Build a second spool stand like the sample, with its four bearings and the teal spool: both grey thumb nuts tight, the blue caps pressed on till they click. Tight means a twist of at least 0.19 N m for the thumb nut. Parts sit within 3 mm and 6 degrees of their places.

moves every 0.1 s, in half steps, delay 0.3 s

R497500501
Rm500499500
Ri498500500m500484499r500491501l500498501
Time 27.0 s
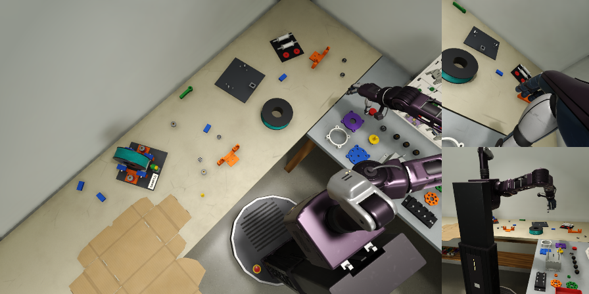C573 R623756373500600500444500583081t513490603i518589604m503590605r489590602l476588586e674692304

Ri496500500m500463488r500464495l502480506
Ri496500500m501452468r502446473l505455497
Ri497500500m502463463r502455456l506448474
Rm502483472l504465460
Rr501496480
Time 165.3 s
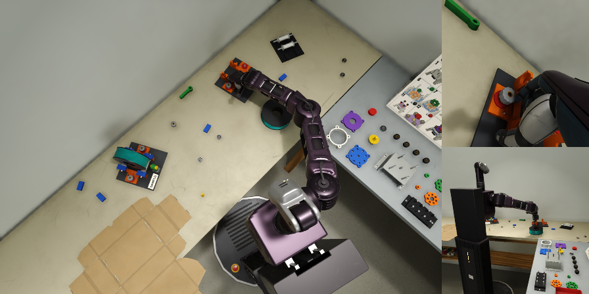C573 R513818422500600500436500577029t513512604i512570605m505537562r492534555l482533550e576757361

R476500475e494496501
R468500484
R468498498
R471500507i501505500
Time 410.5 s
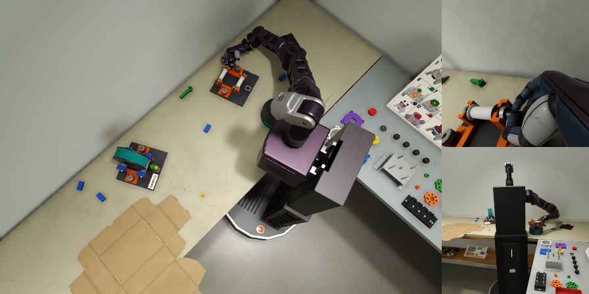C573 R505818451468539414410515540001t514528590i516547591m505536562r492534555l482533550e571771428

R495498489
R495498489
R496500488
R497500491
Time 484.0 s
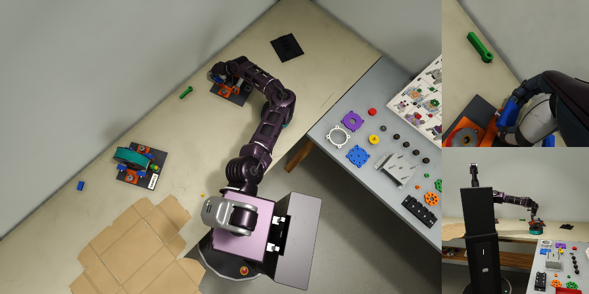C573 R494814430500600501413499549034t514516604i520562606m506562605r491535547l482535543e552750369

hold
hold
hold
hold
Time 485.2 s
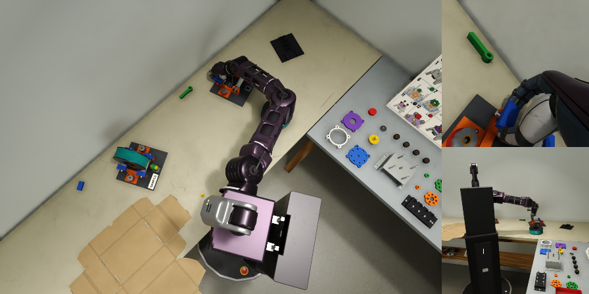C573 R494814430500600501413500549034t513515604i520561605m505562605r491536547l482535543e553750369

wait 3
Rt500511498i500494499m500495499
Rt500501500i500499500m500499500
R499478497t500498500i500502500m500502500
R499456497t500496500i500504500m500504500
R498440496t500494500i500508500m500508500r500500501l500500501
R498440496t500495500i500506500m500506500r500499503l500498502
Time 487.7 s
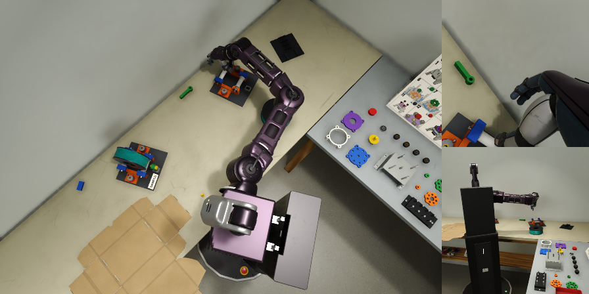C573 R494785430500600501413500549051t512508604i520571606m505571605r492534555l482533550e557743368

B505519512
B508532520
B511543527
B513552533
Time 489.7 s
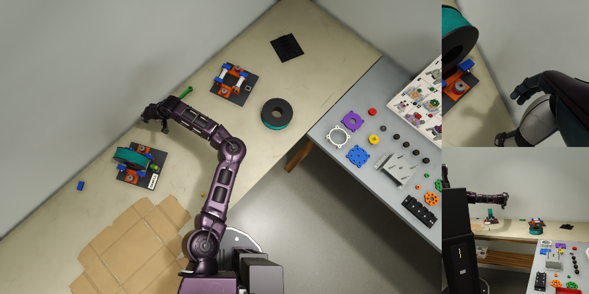C573 R431785365500600501403500526051t512508604i520571606m505571605r492534555l482533550e507743320

hold
R496498495500502500500
R479496484498510499500
R458492472495520497500
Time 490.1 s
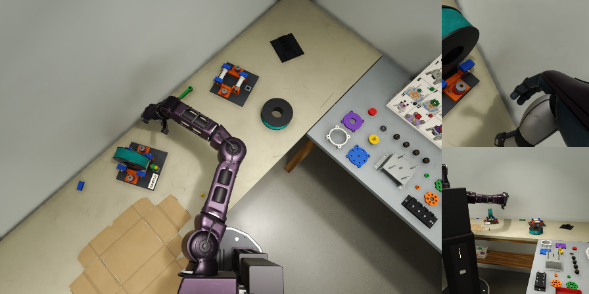C573 R431785365500600501403500526051t512508604i520571606m505571605r492534555l482533550e507743320

R440488460491528496500
R431486452491534496500
R428486450489536495500
R428486450489536495500
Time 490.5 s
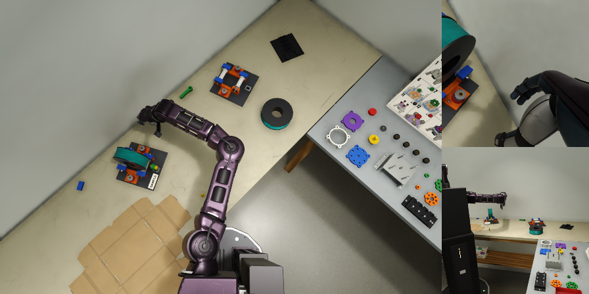C573 R426784361501600498406502535051t512508604i520571606m505571605r492534555l482533550e505742321

R427486452489536495500
R428486453491536496500
R429486451491536496500
R429488451491536496500
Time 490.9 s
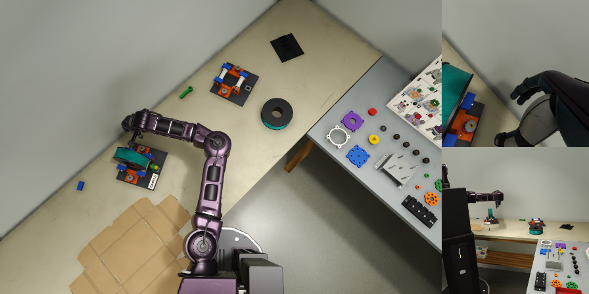C573 R411781351503599489419509557051t512508604i520571606m505571605r492534555l482533550e495737323

R428492450491538496500
R428500450493538500500
R429514448497536505500
R432524448500536507500
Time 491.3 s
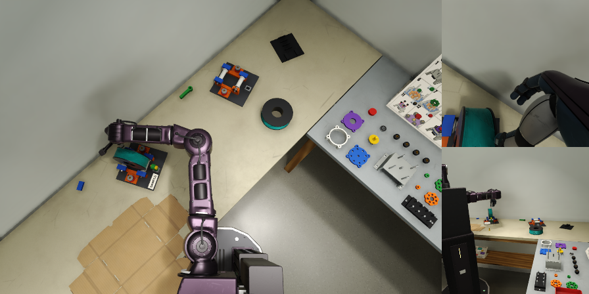C573 R398779342503598482434515573051t512508604i520571606m505571605r492534555l482533550e480734324

R433536449502536511500e429494480
R435544450506536513500e430496475
R437548451507534514500
R437548451509534515500
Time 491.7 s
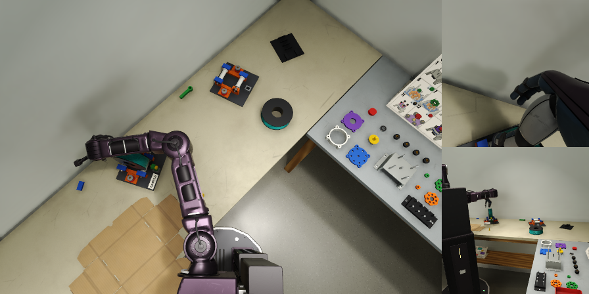C573 R383782332496598479455517588051t512508604i520571606m505571605r492534555l482533550e464732322

R437548451509534515500
R437548451509536515500
R437548451507534514500
R439546450507532514500
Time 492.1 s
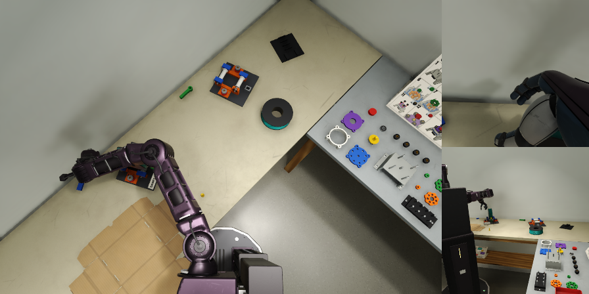C573 R367793321481597488480508598051t512508604i520571606m505571605r492534555l482533550e448732316

R446542455507530514500
R452536461506528513500
R462530467505522511500
R470524473504518508500
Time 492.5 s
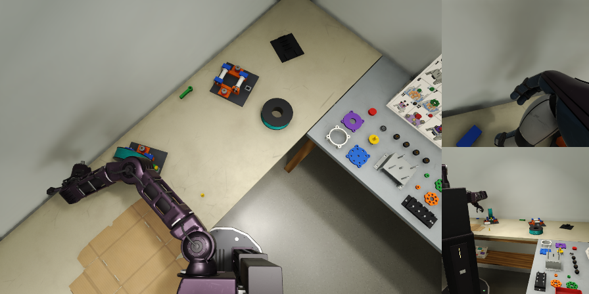C573 R355802313471596497501503600051t512508604i520571606m505571605r492534555l482533550e431738304

R482512483504510505500
hold
R501498498
hold
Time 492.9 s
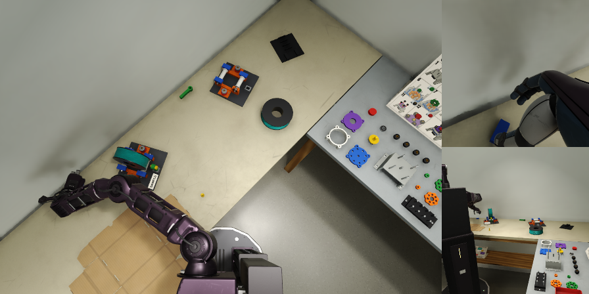C573 R346809306464593506517500598051t512508604i520571606m505571605r492534555l482533550e420745291

hold
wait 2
R504496498
hold
hold
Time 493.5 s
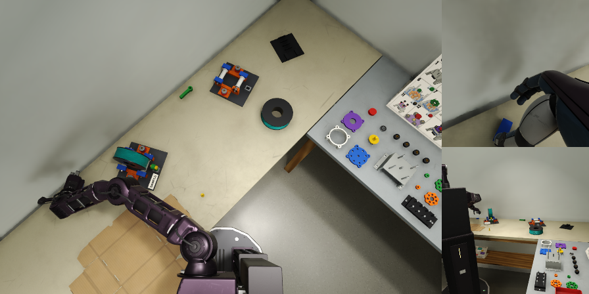C573 R345809306463593507519500598051t512508604i520571606m505571605r492534555l482533550e419746289

R503498499
hold
hold
R504522501e497506493
R506546502499502502500
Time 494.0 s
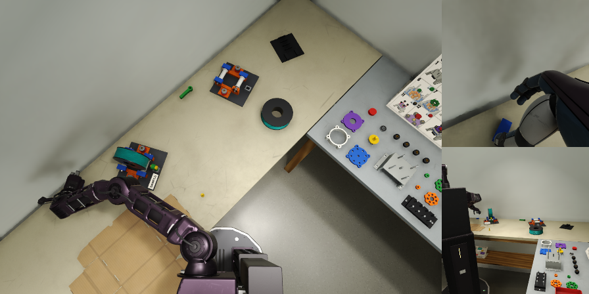C573 R345809306463593507519500598051t512508604i520571606m505571605r492534555l482533550e420746289

R506556502
R506552502
R504544501
R504534498
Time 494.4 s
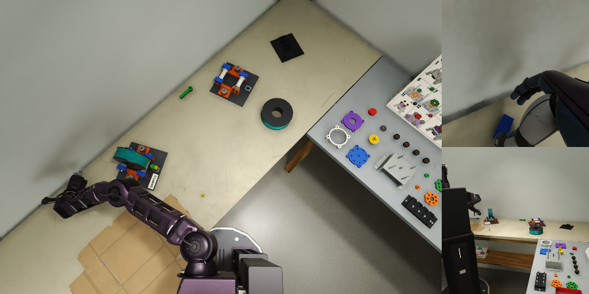C573 R345816306463593507520500598051t512508604i520571606m505571605r492534555l482533550e419748288

R502518497
hold
hold
hold
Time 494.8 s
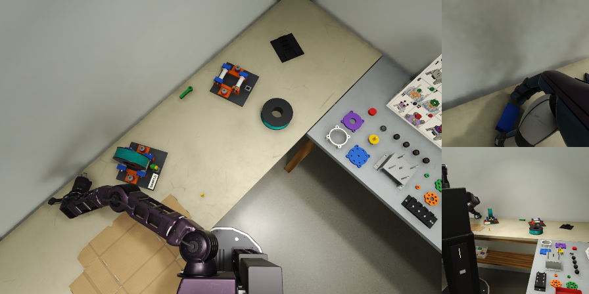C573 R346824307463593507520500598051t512508604i520571606m505571605r492534555l482533550e419754284

Rt500505500i500496500m500495500
hold
Rt500505500i500496500
Rt500504500i500495500m499495501
Rt500504500i500495500
Rt500504500i500495500m499495500
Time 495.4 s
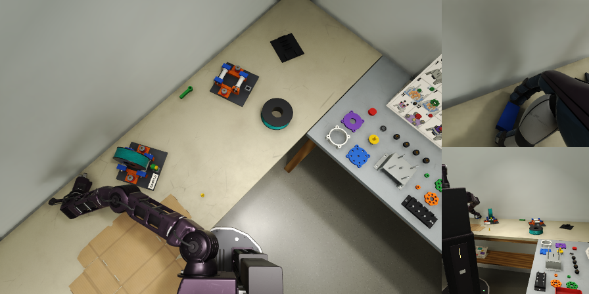C573 R346824307463593508520500598048t512510605i520569606m506571605r492534555l482533550e419754284

Rt500504500i500494500m500494500
Rt500499500i500499500
Rm500495500
Rm499495500
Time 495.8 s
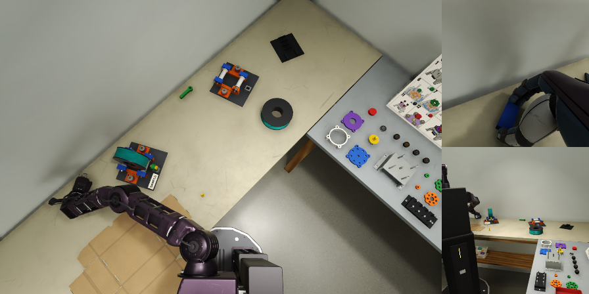C573 R346824307463593508520500598039t512514605i520564606m506568606r492534555l482533550e419754284

Rm499494500
Rm499497500
Rt501510499i500494499m500496499r500500499l500500499
Rt501520496i499489498m499492497r500500497l501500498
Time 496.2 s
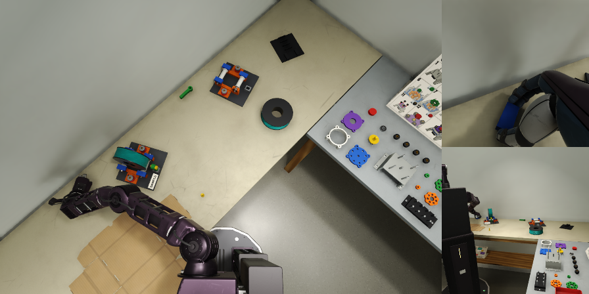C573 R346824307463593508520500598038t512513605i520563606m506563605r492534555l482533550e419754284

Rt502526493i499487497m499489496
Rl501500498
Ri498486496m500488496r500500498l501500498
Ri498486497r500500498
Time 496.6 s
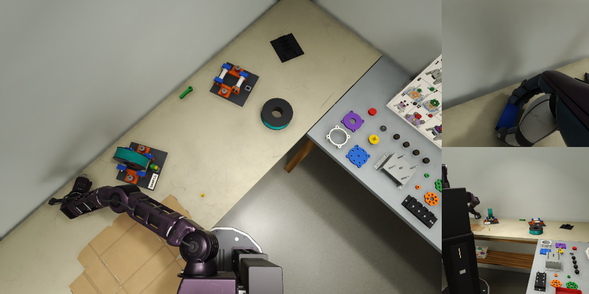C573 R346824307463593508520500598034t512515604i520561605m505562605r492534554l482533549e419754284

Rm500487496r500500498l500500498
hold
Rr500500498l500500498
Rt501518496i499490498m499491498
Rt500506499i500497499m500497499r500501500l501500500
Rt500499500i500501500m500501500r500500501l500500501
Rt500497500i500503500m500503500
Rt500496500i500505500m500505500
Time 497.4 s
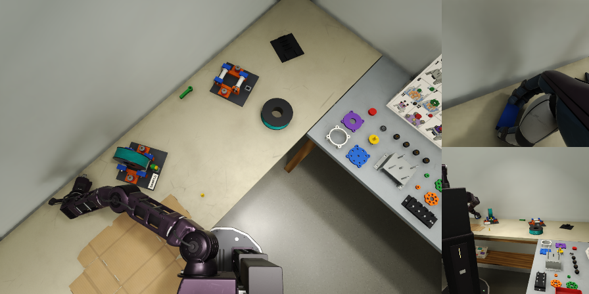C573 R346824307463592507520500598033t512515604i520561605m506562605r492534550l482533545e419754284

Rt500496500i500507500m500507500r500500502l500500501
Rt500498500i500504500m500508501r500500504l500500503
Rm499507501
R503500499t500501500m499506501r500500502l500500503
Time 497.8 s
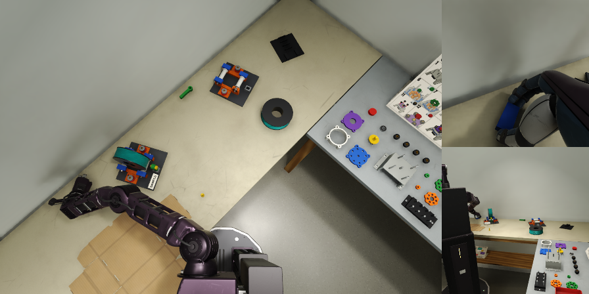C573 R346824306463593507520500598039t512512604i520564605m506563604r492534551l482533546e419755284

Rm499505501r500500502
hold
R502502501499500494500
R500502500498500489500
R498502499497500486500m499504502
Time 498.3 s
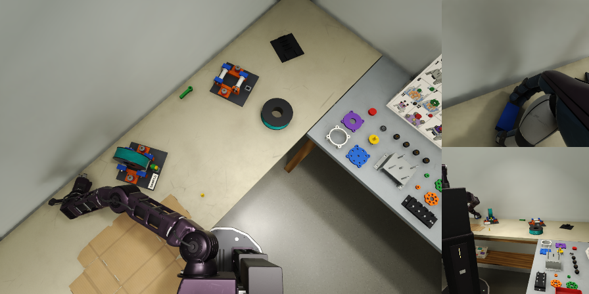C573 R346824306463593507520500598045t512510604i520568605m505569605r492534554l482533549e419754284

R498502499498500489500
R501502498497500493500
hold
R503504499m500503501
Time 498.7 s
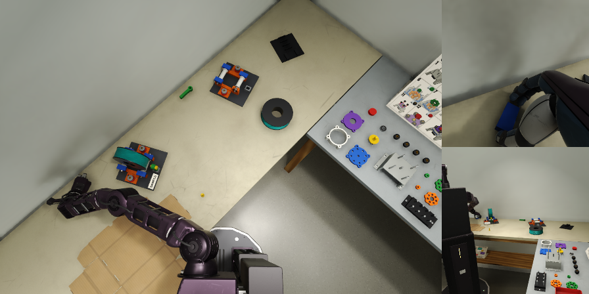C573 R346824307469595506520500598045t512511604i520568605m505569605r492534556l482533550e417755280

R503504499500500500500
hold
Rm499503501
hold
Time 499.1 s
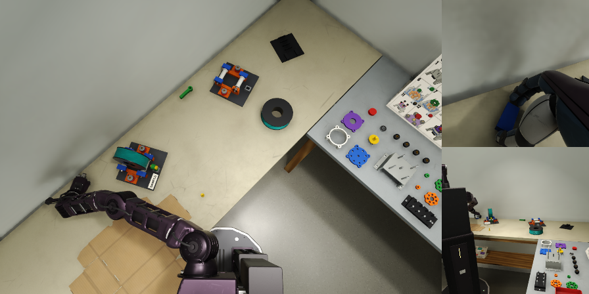C573 R346824307471596506520500598045t512511604i520568605m505569605r492534556l482533550e416756279

Rt500505500i500495500m500496500
Rm500495500
Ri500495500
Rt500504500i500495500m499495500
Rt500499500i499499500m499495500
Rt501500500i499499500m499500500
